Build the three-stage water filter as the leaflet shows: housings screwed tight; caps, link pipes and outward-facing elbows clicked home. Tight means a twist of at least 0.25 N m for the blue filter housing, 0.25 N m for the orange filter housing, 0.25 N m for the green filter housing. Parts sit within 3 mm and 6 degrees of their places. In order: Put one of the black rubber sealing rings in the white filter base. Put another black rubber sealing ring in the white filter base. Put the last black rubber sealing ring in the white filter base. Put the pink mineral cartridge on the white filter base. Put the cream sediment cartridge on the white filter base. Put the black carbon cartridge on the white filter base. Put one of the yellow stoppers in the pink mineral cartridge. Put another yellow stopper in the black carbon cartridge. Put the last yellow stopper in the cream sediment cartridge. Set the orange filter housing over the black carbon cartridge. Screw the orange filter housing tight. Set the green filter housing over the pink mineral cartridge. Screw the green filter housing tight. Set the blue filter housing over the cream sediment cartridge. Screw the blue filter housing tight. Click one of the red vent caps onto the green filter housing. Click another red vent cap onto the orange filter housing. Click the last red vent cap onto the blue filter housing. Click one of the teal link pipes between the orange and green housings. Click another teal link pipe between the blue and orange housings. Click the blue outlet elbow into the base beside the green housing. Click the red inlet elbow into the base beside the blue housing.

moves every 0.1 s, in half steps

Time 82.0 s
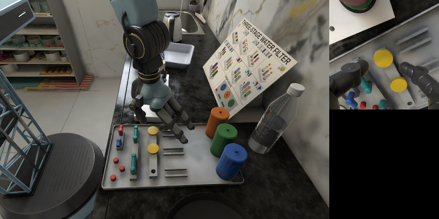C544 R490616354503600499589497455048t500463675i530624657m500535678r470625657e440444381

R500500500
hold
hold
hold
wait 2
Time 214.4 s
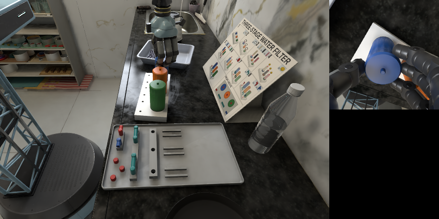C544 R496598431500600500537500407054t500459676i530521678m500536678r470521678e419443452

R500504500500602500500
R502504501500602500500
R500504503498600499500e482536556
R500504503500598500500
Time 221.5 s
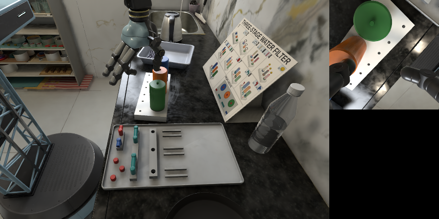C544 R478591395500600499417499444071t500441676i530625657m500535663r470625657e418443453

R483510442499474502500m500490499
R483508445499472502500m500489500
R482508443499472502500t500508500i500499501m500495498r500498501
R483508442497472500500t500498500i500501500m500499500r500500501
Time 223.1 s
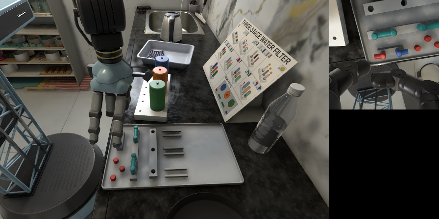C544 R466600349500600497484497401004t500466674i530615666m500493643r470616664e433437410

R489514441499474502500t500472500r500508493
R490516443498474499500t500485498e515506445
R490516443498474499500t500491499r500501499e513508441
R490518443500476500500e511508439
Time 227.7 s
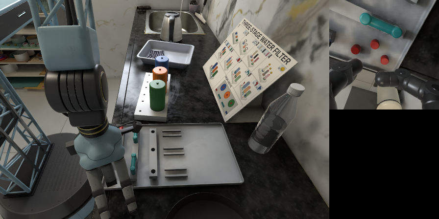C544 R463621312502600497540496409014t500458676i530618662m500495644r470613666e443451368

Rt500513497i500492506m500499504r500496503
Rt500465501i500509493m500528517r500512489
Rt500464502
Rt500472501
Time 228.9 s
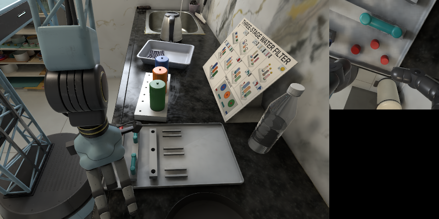C544 R463621312502600497540496409062t500435676i530624657m500520660r470619662e443451368

Rt500509500
Rt500508500
hold
Rt500502500
hold
Rt500498500
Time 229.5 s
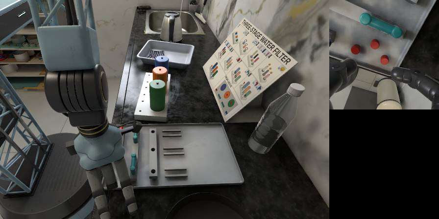C544 R463621312502600497540496409053t500443675i530624657m500520660r470619662e443451368

Rt500496500
Rt500492501m500499500
Rt500500502i500496503m500487493r500504497
Rt500517501i500493506m500476485r500500499
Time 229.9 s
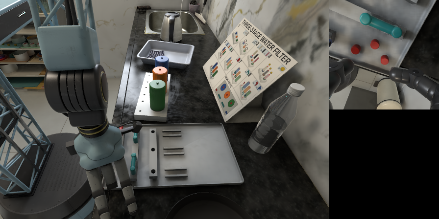C544 R463621312502600497540496409051t500439677i530622659m500513656r470620661e443451368

Rt500529499i500492506m500472481r500496503
Rt500526498i500492506m500482489r500492506
Rt500518497i500492506m500494499r500492506
Rt500510497i500492505m500501506r500492505
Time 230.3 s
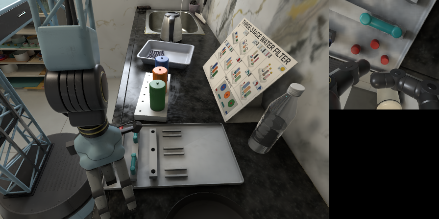C544 R463621312502600497540496409002t500467675i530613666m500492644r470612667e443451368

Ri500492505r500492505
Rt500506494i500512491m500515514r500514489
R501514498t500516485i500516488m500518512r500515489
R504530498t500512486m500519509r500514489
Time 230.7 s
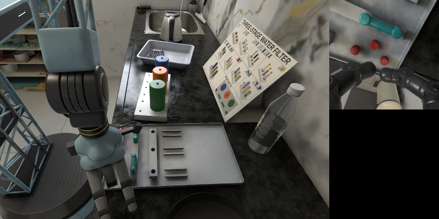C544 R463622312502600497540496409005t500476668i530619662m500504657r470619661e443451368

R503540500t500504490i500506495m500515503
R502534501t500496495m500511501
R499522502t500495498
hold
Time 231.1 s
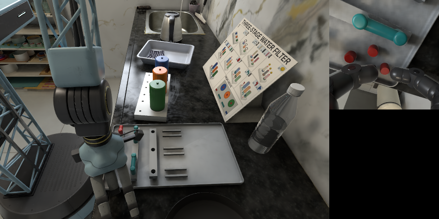C544 R463629312501600497540496409018t500479658i530625656m500519660r470624657e445456364

hold
R502500501500498500500
hold
hold
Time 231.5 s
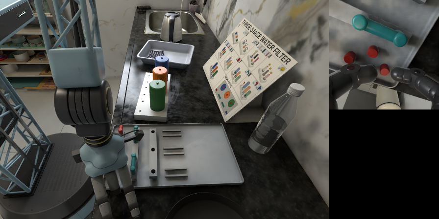C544 R463629312501600497541496409019t500478657i530625656m500520660r470624657e446456364

Rt500504500m500497500
Rt500506500m500495500
Rm500495500
Rt500504500m500495500
Rt500500501m500495500
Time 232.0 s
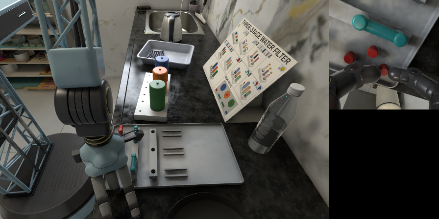C544 R463629312502600497541496409010t500483658i530625656m500516660r470624657e445456364

Rt500499499i500498502m500497498r500499501
Rt500501498i500493506m500496497r500494505
Ri500493506r500493506
R500492500t500503499i500492506m500496499r500492506
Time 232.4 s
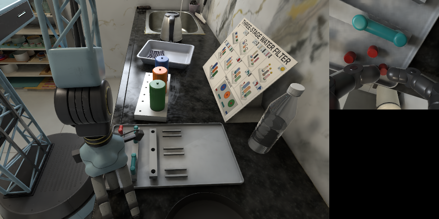C544 R463629312501600497541496409009t500482657i530620661m500514659r470620661e445456364

R500474500i500492506r500492506
R501456506500496500500i500492506r500492506e489472529
R504442517500488500500i500492505r500492505e482460540
R513440534500476500500t500504499i500492505r500492505e479454547
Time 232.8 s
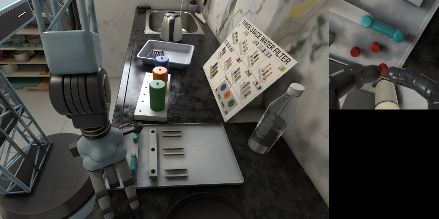C544 R464621314502600497544496410008t500482658i530611668m500514660r470611668e443451369

R524440556500464500500i500492505r500492505
R530448574499456502500t500504498i500492504m500495498r500493504
R532458584499450502500
R535464583500446503500
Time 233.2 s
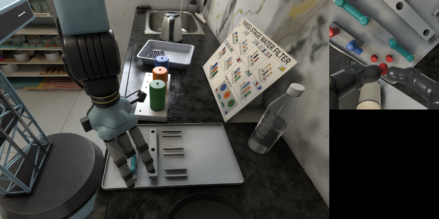C544 R469611327503600497568496427008t500483658i530601673m500514660r470602673e438441380

R533466582502444501500
R533466582502442501500
R532464584500440500500
R532464581500440500500r500499501
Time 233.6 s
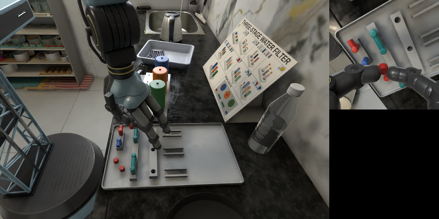C544 R476603343503600498591496460008t500483658i530600673m500514661r470601673e433435388

R533466582500440500500e475476539
R533466582500440500500
R534466585502442501500
R535464583502444501500
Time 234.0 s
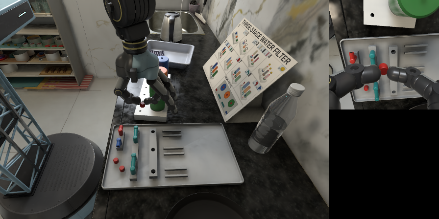C544 R482596360504600500600496501008t500483658i530600673m500514661r470601674e428430395

R535464583500448500500
R535466583500452500500
R532470581500460500500
R528480567500470500500
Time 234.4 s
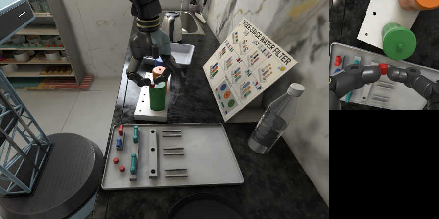C544 R489590377503600501594496534008t500483658i530600673m500514661r470600674e424426401

R520494551500480500500
R511504530502488501500
R505506512
hold
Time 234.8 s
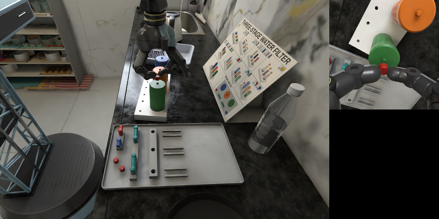C544 R492589384503600501590497544008t500483658i530600673m500514661r470600674e424427404

R500500500
hold
hold
R500508503
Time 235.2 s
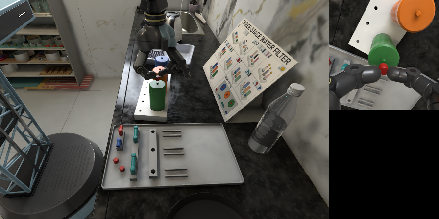C544 R492589384503600502590497544008t500483658i530600673m500514661r470600674e424427404

R499518507
R499524507e512514510
R500520503e512512507
R502512501
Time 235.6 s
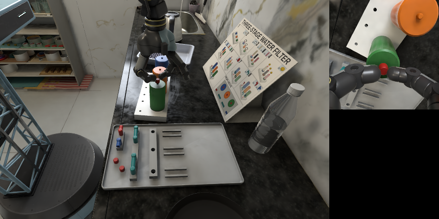C544 R492593385503600502590497544008t500483658i530600673m500514661r470600674e426430405

hold
hold
R500500500
hold
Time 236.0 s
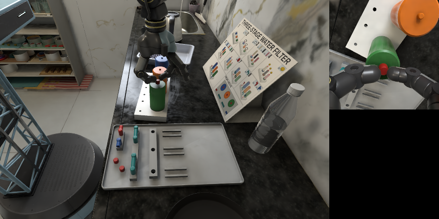C544 R492594385503600502590497543008t500483658i530600673m500514661r470600674e427430405

R500502500t500505497i500502499m500492495r500502499
R500506500t500509495m500486492
R500510500t500512493i500500501m500481488r500499500
R500512500i500497502r500497501
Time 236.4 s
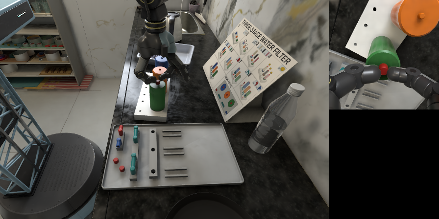C544 R492594385503600502590497543008t500483658i530601673m500514660r470602673e427430405

R500514500i500495503m500481489r500496502
Ri500495502r500496502
Ri500496502r500496502
hold
hold
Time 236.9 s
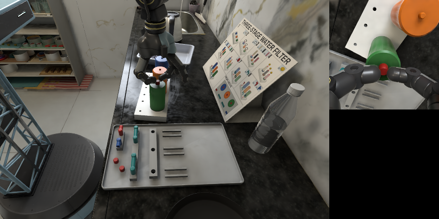C544 R492595385503600502590496543008t500483658i530595676m500514660r470596676e428430404

R499506502t500511494i500499500m500483491
R499502502t500509496i500499500m500487494r500499500
R499496502t500507496m500489495
R499492502t500506497m500491496
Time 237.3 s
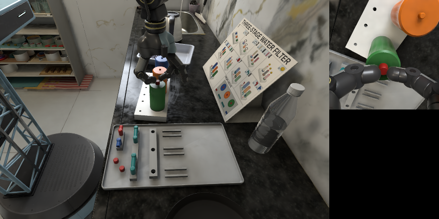C544 R492594385503600502590497543008t500483658i530594676m500514661r470594676e427430404

R500492500t500505497m500492496
Rm500493496
Rt500504497m500494496
Ri500501500m500495497r500501500
Rt500504498i500503499r500503499
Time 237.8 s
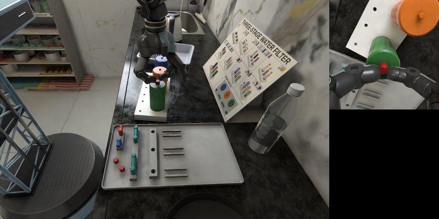C544 R492594385503600502590497543008t500483658i530595676m500514661r470595676e427430404

R500496500t500502499i500501500m500497499r500501500
R500492500t500500501i500499500m500499500r500499500
R500490500t500499500m500501500
R499488502t500497500i500507496m500504500r500507496
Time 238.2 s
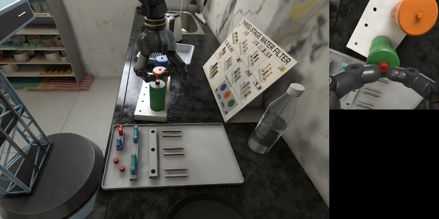C544 R492592385503600502590497543007t500483659i530595676m500513661r470595676e426429405

R500492500t500494500i500519490m500507500r500516491
Rt500495499i500520489r500517491
Ri500518488r500519488
R500500500i500512490r500515489
